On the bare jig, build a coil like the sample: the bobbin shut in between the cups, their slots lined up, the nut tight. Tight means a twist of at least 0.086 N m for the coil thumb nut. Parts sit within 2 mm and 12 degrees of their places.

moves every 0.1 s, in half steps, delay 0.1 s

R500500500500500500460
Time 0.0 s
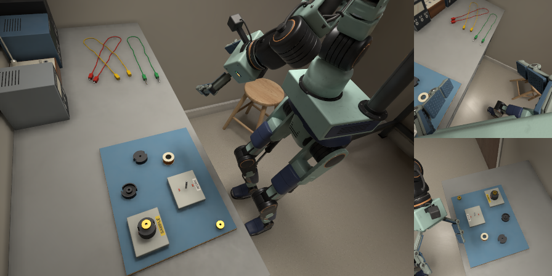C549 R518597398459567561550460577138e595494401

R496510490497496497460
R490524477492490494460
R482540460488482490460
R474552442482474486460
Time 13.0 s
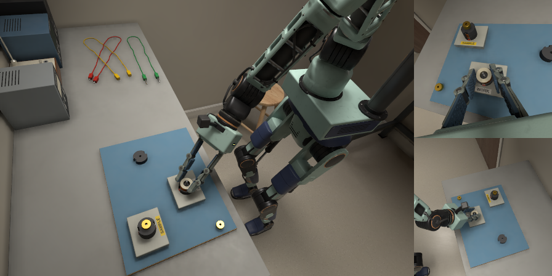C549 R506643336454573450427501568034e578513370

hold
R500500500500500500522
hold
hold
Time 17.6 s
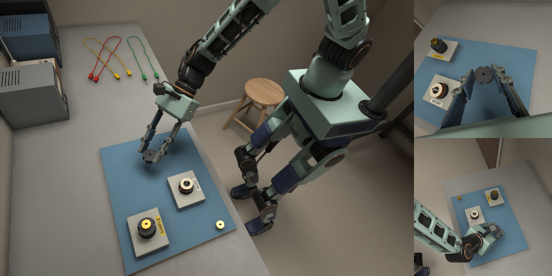C549 R486637350455571446424501565042e563515383

R581486443500526500500
R579486444501524499500
R573488450501524499500
R557496462500520500500
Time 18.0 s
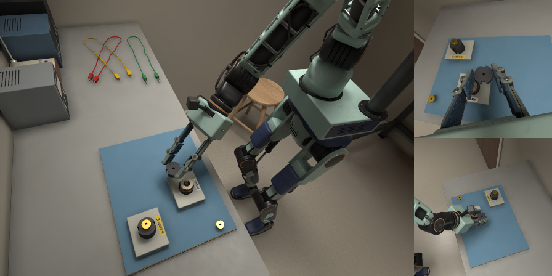C549 R503634339446572456437500578042e581508375

R540504472500512500500
R521508484500506500500
R506504495
hold
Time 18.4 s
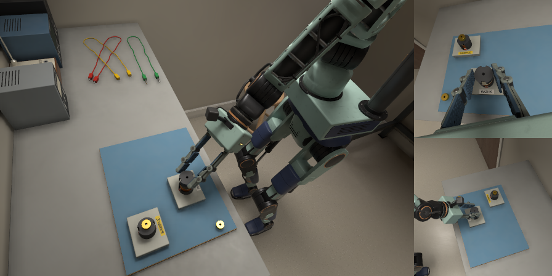C549 R506635336444571459441500581042e588509370

hold
hold
hold
R500506500499502499500
R500512500
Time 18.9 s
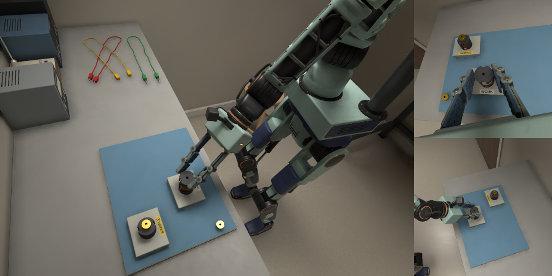C549 R506635336444572459441501581042e588509370

R500516500499500501500
R500518500
R501518499
R500516500
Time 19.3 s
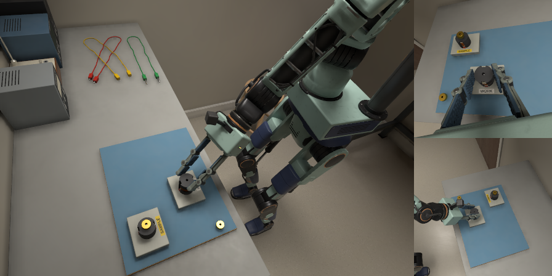C549 R506639336443571458442501581042e586512366

R500514500
R500514500
R500510500
hold
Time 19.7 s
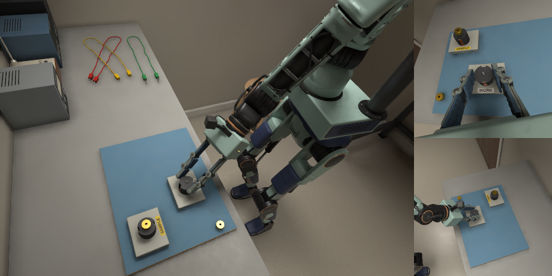C549 R506642336443571458441501581042e585514364

hold
R500500500500500500510
hold
hold
hold
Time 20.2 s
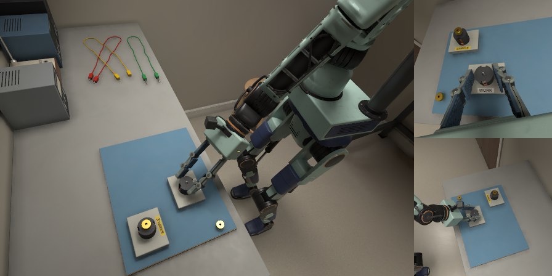C549 R506642336443571458441501581052e585514364

R500486500
R500462500
R504454496501486499500
R512468489503462497500
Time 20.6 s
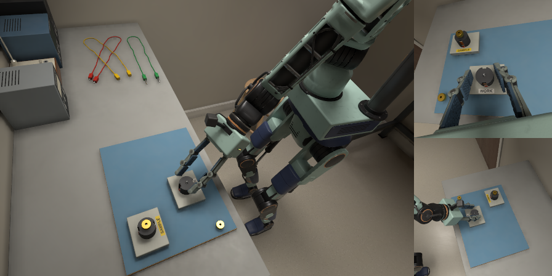C549 R507636336445571456438501579052e587509370

R512486486503448497500
R513498485503444497500
R515502481504442496500
R515506481506442495500
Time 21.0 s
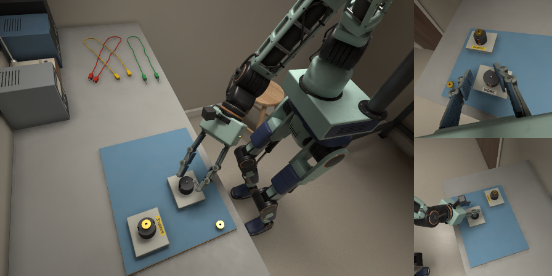C549 R510634332465573442415500552052e576507381

R515506481509440495500e464518503
R518506478514438495500e474524486
R521506475521434497500e482526471
R520508474527432500500e489530458
